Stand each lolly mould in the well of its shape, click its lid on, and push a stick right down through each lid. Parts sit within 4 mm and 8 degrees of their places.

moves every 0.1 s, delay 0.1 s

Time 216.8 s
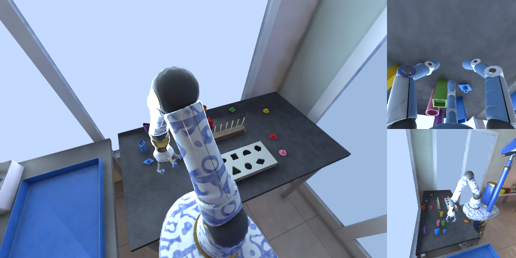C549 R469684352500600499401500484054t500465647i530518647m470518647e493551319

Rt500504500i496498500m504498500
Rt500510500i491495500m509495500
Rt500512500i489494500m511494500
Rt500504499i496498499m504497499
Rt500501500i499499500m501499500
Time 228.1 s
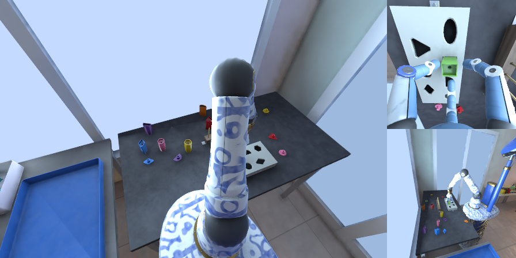C549 R554676368500600499513501599051t500466646i530517646m472516646e521551328

R445491515500494500500
R443494515500493500500
R443496515500493501500
R444498515501493501500
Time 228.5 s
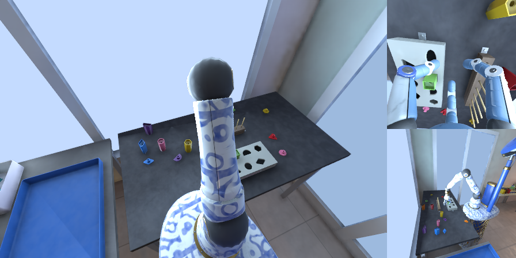C549 R527672375501600499503501600053t500466646i530517646m471517646e507550324

R444501515501493500500
R448504514500494500500
R453507513500495501500
R467509509
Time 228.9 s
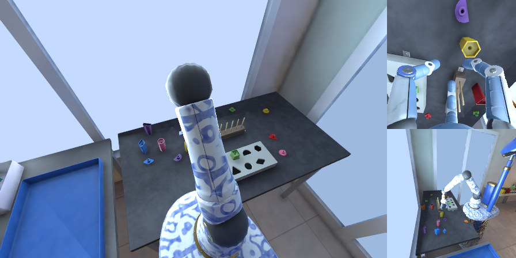C549 R506673381501600499494501600053t500466646i530517646m471517646e498553324

R479510505
R490506502
hold
hold
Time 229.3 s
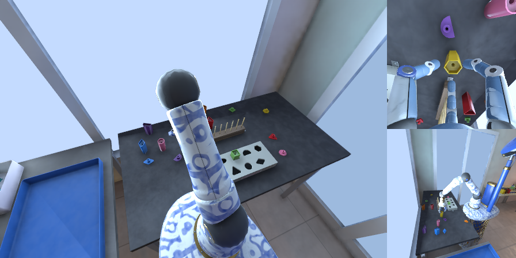C549 R496676384501600499492501600053t500466646i530517646m471517646e493556326

hold
R501509502500499500500t500501500i498499500m501499500
R501517503t500503500i495498499m505497499
R500518502t500501500i499500500m501499500
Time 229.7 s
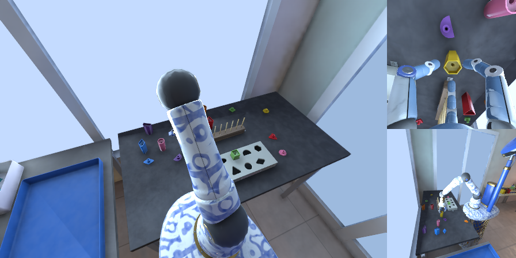C549 R496679385501600499491501600051t500466646i529517646m471517646e493559329

R500514500t500504499i495497499m505497499e496508506
R501508500t500499500i501501500m498501500e497505503
Re499501501
Rt500498501
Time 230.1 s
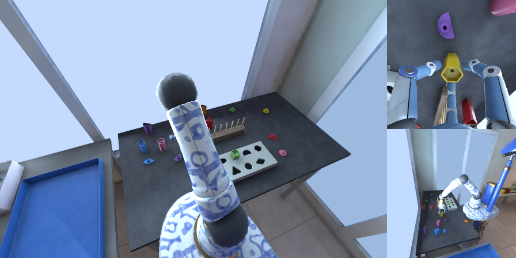C549 R496684385501600500491501600046t500468646i527516646m473515646e492561331

hold
Rt500502500i499499500m502499500
Rt500508500i494496501m507496501
Rt500511500i491494501m509495501
Rt500502499i498498499m502499499
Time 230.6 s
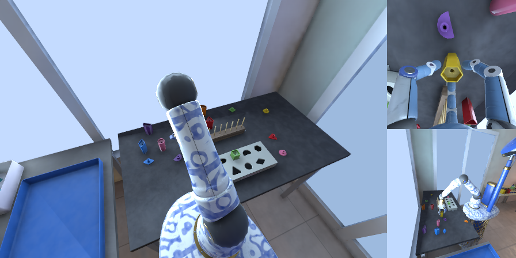C549 R496684385501600500491500600045t500470647i526515646m474515646e492561331

Rt500507498i491495497m509495497
Rt500509496i488493494m511494494
R501498500m511494496
R506488499t500508497i490494496
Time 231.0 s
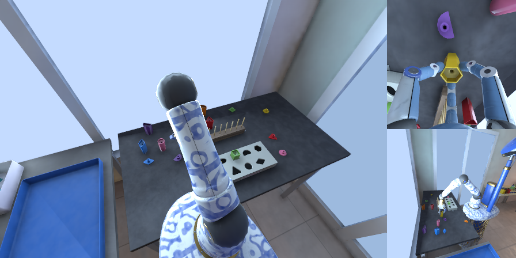C549 R496684385501600500491500600032t500476646i521512646m480512645e492561330

R514478499500499500500m509495496
R530472499500497500500
R547471499500496500500t500509497i489494495m510494495
R556474498500496500500t500510497i487493495m512493495
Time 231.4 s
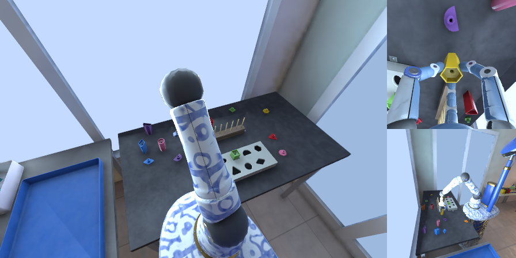C549 R506674384500600500488500599032t500476646i521512646m480512646e500554326

R558477497500495500500t500511496i486492494m513492494
R559480498500494500500t500512495i485491493m514492493
R561482498500494500500
R561485498500494499500
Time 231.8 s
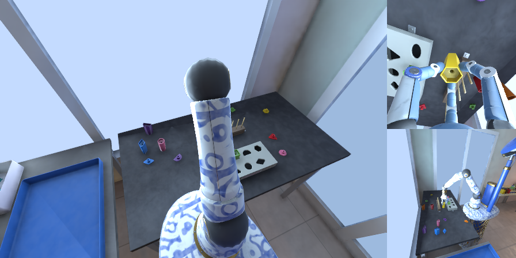C549 R532665383500600500480500598031t500476646i521512646m480512645e514549324

R561488498500494499500
R562491498500495499500
R563494498500495499500e525507508
R562498498500495500500e526511511
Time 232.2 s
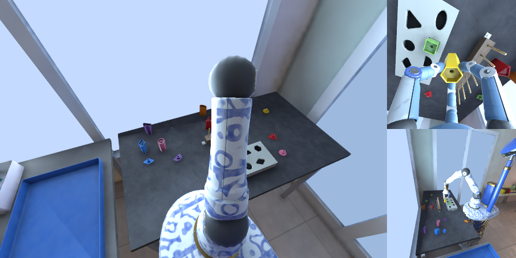C549 R559660382500600500471500596031t500476646i521512646m480512645e526550326

R561503498500495500500
R557511498500496499500
R549519498500497499500
R534521498
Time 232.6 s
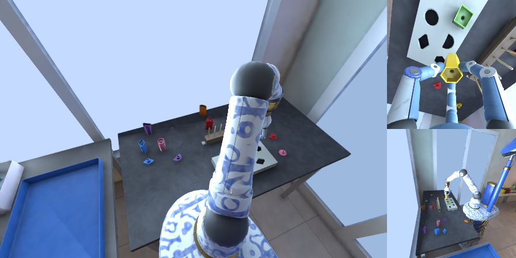C549 R585663380500600499465500594031t500476646i521512646m480512645e540558332

R520518499
R508510500
hold
R499500500
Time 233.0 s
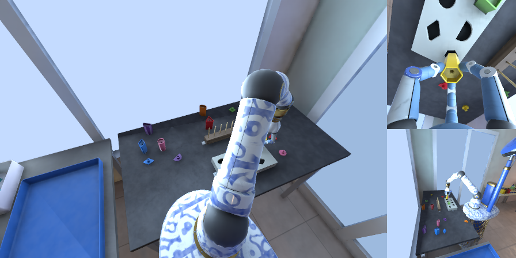C549 R593669380500600499464500593031t500476646i521512646m480512645e543561334

hold
R500501500
R500507499499499499500
R500514498
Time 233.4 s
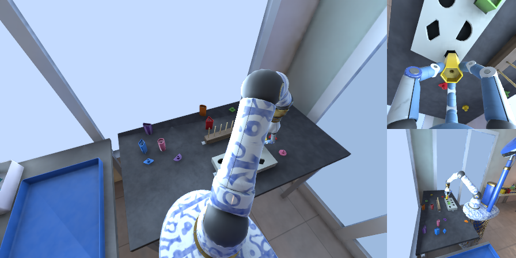C549 R593670380500600499464501593031t500476646i521512646m480512645e543562335

R500521499499500499500
R500525500
R500523500
R500517500
